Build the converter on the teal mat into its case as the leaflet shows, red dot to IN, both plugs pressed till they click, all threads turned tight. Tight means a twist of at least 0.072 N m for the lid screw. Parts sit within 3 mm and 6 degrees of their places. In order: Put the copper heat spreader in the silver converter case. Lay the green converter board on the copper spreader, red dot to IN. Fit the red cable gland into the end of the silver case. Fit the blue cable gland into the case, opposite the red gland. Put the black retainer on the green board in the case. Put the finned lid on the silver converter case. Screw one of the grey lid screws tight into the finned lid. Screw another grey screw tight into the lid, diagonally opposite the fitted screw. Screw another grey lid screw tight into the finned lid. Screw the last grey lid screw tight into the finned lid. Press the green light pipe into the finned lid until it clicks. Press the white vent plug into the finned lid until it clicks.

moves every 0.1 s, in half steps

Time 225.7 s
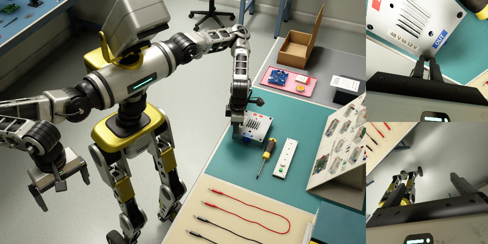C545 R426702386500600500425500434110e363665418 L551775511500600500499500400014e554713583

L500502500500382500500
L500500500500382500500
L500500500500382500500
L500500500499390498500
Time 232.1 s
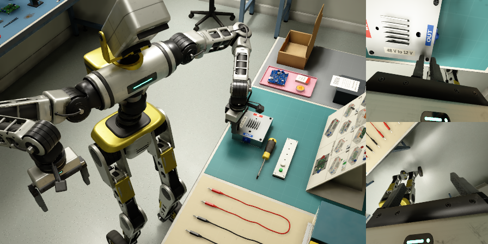C545 R425702386500600500425500434110e363665418 L551775511501600500458500409015e555710582

L500500500500384500500
L500500500500384500500e487532502
L502500499500382500500
L500500500500382500500
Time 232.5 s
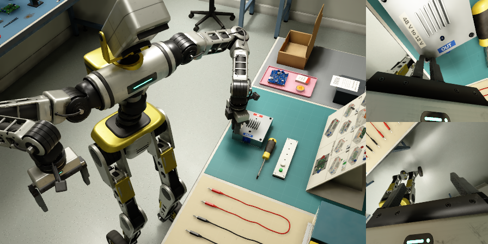C545 R426702386500600500425500434110e363666418 L551775511500600500542500409015e553716583

L500500500500382500500
L500500500500390500500
L500500500500432500500
L500502500500476500500
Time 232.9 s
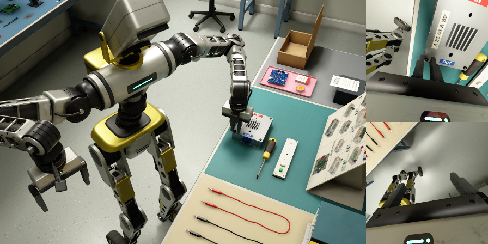C545 R425702386500600500425500434110e363666418 L551775511500600500591500458015e549723583

hold
L500500500
L500500500500500500485
L500500500500502500500
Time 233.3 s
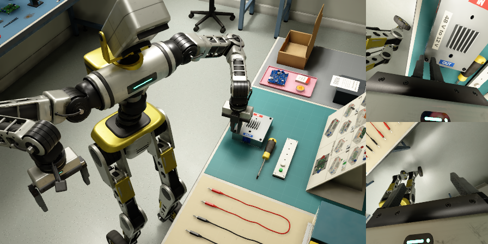C545 R425702386500600500425500434110e363666418 L551775511500600500593500462008e549723583

L500500500499510498500
L500500500499550498500
L500500500500594500500
L500500500501614502500
